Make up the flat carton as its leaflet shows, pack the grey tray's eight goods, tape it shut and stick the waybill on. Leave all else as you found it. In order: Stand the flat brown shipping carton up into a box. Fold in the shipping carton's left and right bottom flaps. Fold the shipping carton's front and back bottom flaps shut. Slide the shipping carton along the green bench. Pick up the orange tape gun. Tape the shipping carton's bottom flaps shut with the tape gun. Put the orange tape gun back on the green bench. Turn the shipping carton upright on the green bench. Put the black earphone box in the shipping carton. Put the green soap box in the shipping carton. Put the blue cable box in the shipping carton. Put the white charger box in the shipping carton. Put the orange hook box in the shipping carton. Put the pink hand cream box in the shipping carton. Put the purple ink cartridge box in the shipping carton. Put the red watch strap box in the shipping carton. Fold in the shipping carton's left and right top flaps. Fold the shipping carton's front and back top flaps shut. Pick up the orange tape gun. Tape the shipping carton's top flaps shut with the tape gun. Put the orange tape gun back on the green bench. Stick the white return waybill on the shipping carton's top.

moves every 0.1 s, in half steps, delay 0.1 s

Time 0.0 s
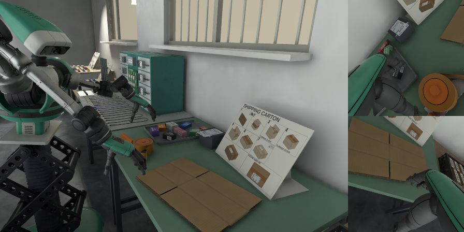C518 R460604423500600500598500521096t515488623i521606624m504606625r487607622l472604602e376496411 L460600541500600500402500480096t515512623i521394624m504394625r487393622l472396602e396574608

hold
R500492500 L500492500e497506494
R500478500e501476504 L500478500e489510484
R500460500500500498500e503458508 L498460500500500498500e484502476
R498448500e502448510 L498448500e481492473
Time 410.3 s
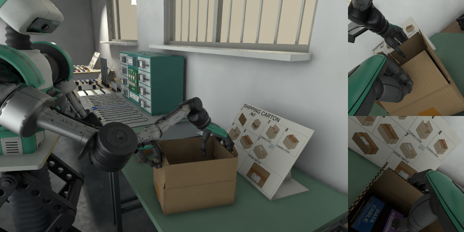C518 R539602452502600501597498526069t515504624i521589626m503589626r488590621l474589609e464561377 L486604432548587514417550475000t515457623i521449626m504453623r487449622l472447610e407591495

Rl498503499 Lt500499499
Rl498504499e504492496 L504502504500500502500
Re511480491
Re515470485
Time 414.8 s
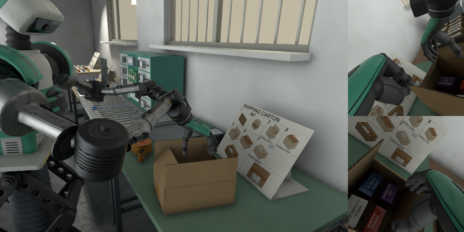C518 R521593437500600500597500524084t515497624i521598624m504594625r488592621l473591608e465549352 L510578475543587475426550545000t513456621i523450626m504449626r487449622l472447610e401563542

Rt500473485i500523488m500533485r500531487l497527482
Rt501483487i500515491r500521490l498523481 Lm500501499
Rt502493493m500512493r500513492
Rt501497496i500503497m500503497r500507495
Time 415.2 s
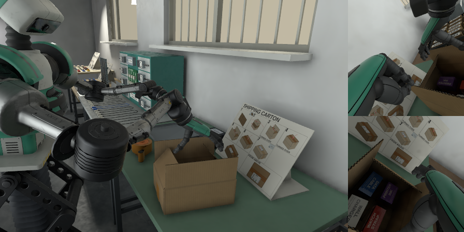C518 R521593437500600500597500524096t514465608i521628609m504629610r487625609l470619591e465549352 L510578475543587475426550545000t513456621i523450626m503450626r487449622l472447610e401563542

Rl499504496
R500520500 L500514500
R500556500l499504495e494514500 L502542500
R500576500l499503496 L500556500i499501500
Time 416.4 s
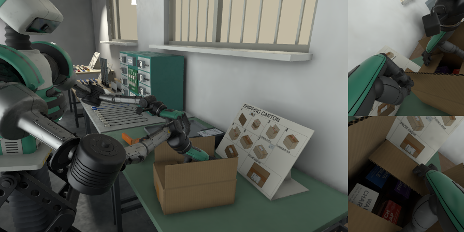C518 R522619437501600500597499524096t515463606i521630607m504632607r487631604l470623586e461558354 L510595475543587475426550545000t513457621i522451625m503450625r487449622l472447610e399568539

L502508498
Rm500496503
hold
Rt501501501m500495504
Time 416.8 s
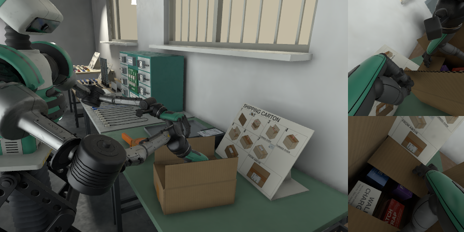C518 R522622438501600501597498524096t515463606i521629607m504632607r487631604l470623585e461559355 L510597474543587475426550545000t513457621i522451625m503450625r487449622l472447610e399569539

Li501500500
Rm501494504
Rm501494504 L504500500
Li500499500
Rm501493504
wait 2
Rm500493505 L507502483
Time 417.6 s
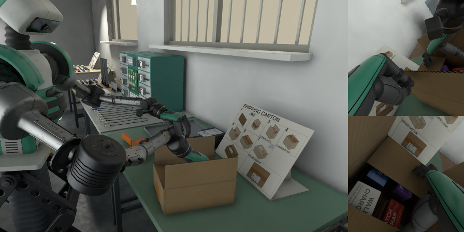C518 R522622437502600501597498524096t515463606i521629607m504632607r487631604l470624585e461559354 L511597474543587475426550545000t513457622i522452625m503450625r487449622l472447610e399569539

Rm500493505 L511502465
Rm500492505 L511506459502500504500
Rt501501502 L513512459504500506500
Rm501492504 L513518459504500506500t500500499
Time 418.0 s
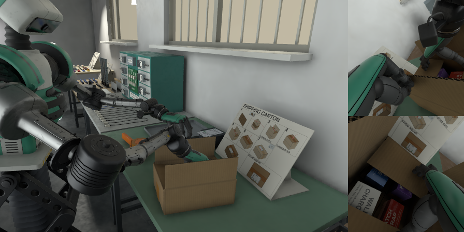C518 R522622438502600501597498524096t515463606i521629607m504632608r487631604l470624585e461559354 L512597469542587475425549545000t512458622i522453625m503450625r487449622l472447610e402572535

L511522457504500506500
Rt501501501 L511530459503500508500t501499500
L511534461505500508500t501499500
L509538465505500508500i502495502
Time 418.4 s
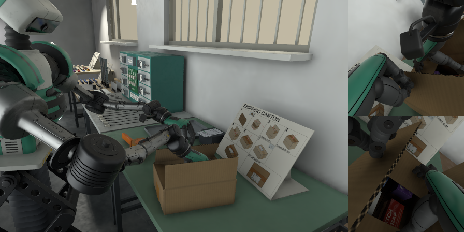C518 R522622438502600500597498524096t515464607i521629607m504630608r487631604l470624585e461559354 L514600461538590477423544546000t512459621i522455624m503450625r487449622l472447610e407575528

R498512498 L509542467505500508500
Rt501501500 L508544471505500508500
L506546474503500508500
L506548480504502506500
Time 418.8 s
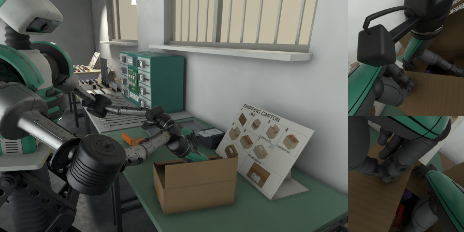C518 R522622438502600500597498524096t515463606i521629607m504630608r487631604l470624585e461559354 L516608455533592481421538548000t512459622i522453624m503450625r487449622l472447610e411577522

Rm500495503 L505550486504500504500
L503536492502500504500t503486495i499507497m501505497
Lt505473487i497516492m501509496
Rt501501501 Lt506467481i496519490m502512495
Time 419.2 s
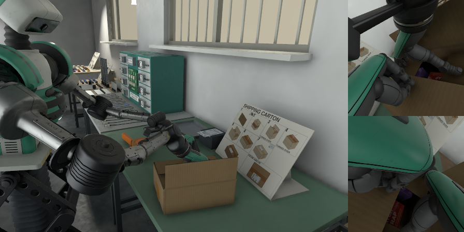C518 R521622437502600500597498524096t515464606i521629607m504629609r487631604l470624585e461559354 L517613452531593482420536548000t512455620i524451625m503450624r487449622l472447610e413578519

Rm500496503 Lt507469481i499519489m502511495
R500504496
R500466494 Lm502512495
R503422492 Lt508470482i500518490
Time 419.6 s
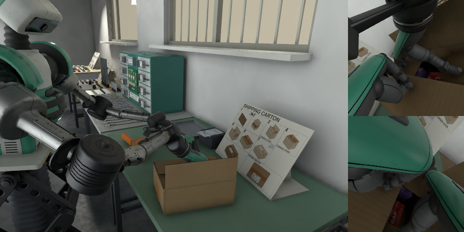C518 R521622437501600500597499524096t515465607i521629607m504629609r487631604l470624585e461559354 L517613452531593482420536549000t512451620i519454624m506447625r487449622l472447610e413578519

R505398490t500499500m499499501 Lm500514494
R507394487m500503498 Lt509470482i499517490
R511408467504500502500t499499499m500504497e501458462 Lt507477487i500513494m503511496
R517430439510500505500e487462441 Lt505485491i500509496m503508497
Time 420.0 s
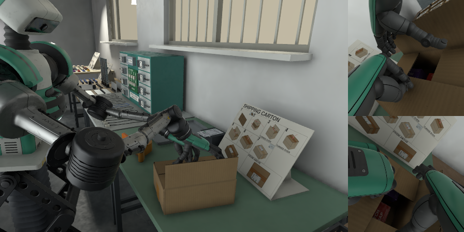C518 R521603435501600500597499524096t516464607i521629607m504627611r487631604l470624585e463552350 L517613451531593482420536549000t511449620i520454623m501448624r487449622l472447610e413578519

R525460414514500505500m500502499e470474423 Lt504493496i501505499m503506499
R528488404516500505500e458486423 Lt502501500i501501501m502504500
R522524425514500505500e462498445 Lt500508502i499496501m501502500
R513548461510500503500e476506472 Lt500507502i500497501m501502501
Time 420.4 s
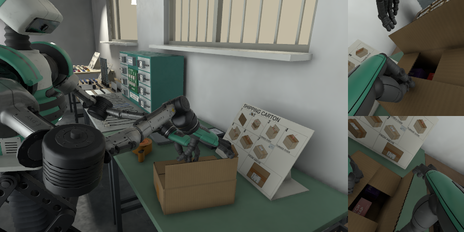C518 R525593419498600509597500524096t515464606i521629607m504630608r487631604l470624585e457547336 L517613451531593482420536549000t513450620i524454624m503448625r487449622l472447610e413579519

R504550502 Li500497501
R496536530 Lt500505501
R492520548 Lt499505501i501497501m500502501
R490516551 Lt499505501m500501501
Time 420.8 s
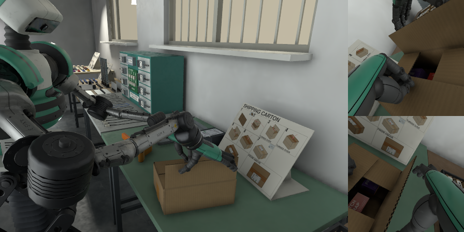C518 R526601417497599513597500524096t515464606i521629607m504631608r487631604l470624585e455549334 L517613451531593482420536549000t513452620i523452625m504448625r487449622l472447610e413578519

R490520553
R490528553i503500500 Lt499505501m500501501
R490536551
R490544545
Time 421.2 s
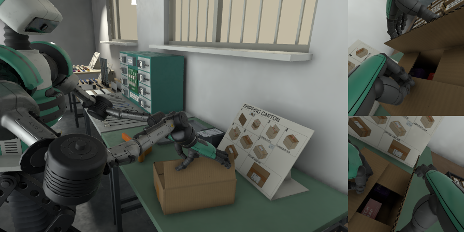C518 R524605427498599514597499522096t514463606i517631606m504631608r487631604l470624585e458553341 L517613451531593482420536549000t513454619i524450625m503449625r487449622l472447610e413578519

R491552539i506498502
R494556532i506498502 Lt499502501
R496556522t501501501i506498502 L498524504t501488496i499508497m500505499
R497544514i504498502e501510512 L498514506t504474487i497516492m501509496
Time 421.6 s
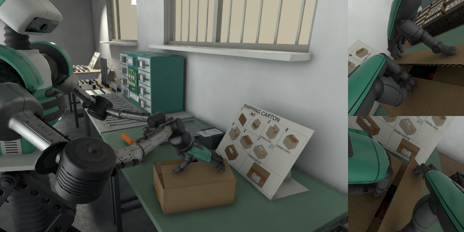C518 R522612434498599514597499523096t515463605i520631606m504631608r487631604l470624585e459558347 L517613451531593482420536549000t513456620i524450626m503448625r487449622l472447610e413578519

R498494500500496500500i500499501 L493480515502498504500t506468481i496519490m502512494
R497442488500494498500i497500500m502498502 L488442531500496502500t507471483i499519490
R493426465501490492500t501501501i497501499m501498501 L478428556498492500500t510471483e476474552
R488434449501488488500t501501501i498501499 L464440577500490500500i501517491m502515493
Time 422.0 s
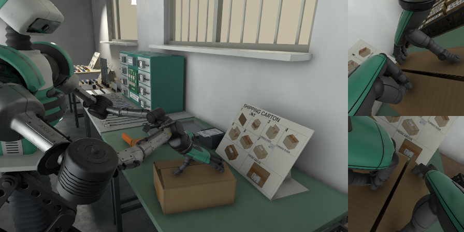C518 R521612435499599514597498525096t515464606i523629608m504631608r487631604l470624585e459557346 L516608454530594483419535548000t510450619i518455623m503446626r487449622l472447610e412577522

R487440439503486486500t500500501 L459446587500488498500t509471482m502515492
R489442439503486484500t499499500 L459450589498488498500
R489446439503486484500 L461452589498488498500t508475485i500515492m504514493
R491448439503486484500 L461452589498488498500t506483490i501511495m504512494
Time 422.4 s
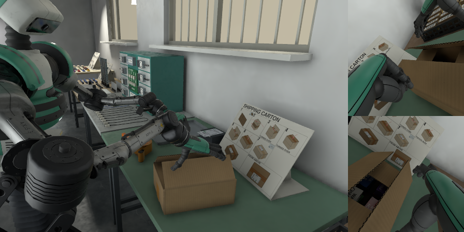C518 R519598423509598516593486534096t515464607i521630607m504630608r487631604l470624585e452550331 L507595472533593485416537540000t511448619i520455623m501446626r487449622l472447610e402571535

R491446439501486484500 L461450589498488498500t504490495i502506498m503510496
R489444439501486486500 L461450589498488498500t505497498i505502500m501509496
R489444439503488486500 L459450589500490498500t503505501i505497501m500506497
R489446441503488484500 L459450591500488498500t501507501i501496501m500505498
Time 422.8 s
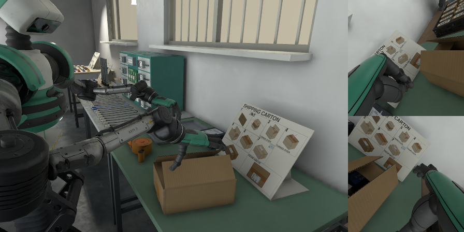C518 R518586410519596518586475543096t515463607i521630607m504630608r487631604l470624585e442541318 L499585491537592487414539532000t512450620i523455624m503445627r487449622l472447610e388561547

R491446441503486484500 L461450591498488498500
R491446439503486484500 L461450589498488498500
R491444437503486484500 L461450589498488498500
R490448443503488486500 L464454581498490498500
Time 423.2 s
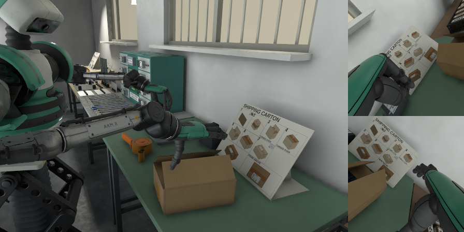C518 R516574397529593523578464551096t515463607i521630607m504630608r487631604l470624585e428531309 L491574510540591489412541524000t511454620i522455624m503448626r487449622l472447610e373541556

R495468465503492492500 L478470548500494498500i502495502
L493488517t501503501
R504502498500500500500 L502500502
Lt500502501m501502499
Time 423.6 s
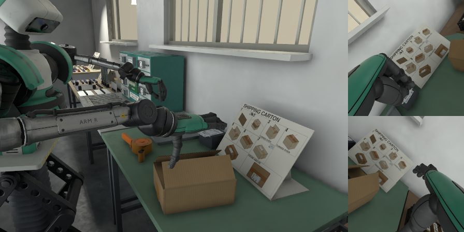C518 R514567389534591526572458555096t515463607i521630607m504630608r487631604l470624585e420525305 L485567521542590491412543520000t512455620i524452625m503448626r487449622l472447610e365520556

Lm501502499
Li499500500
hold
L498500500i499501500
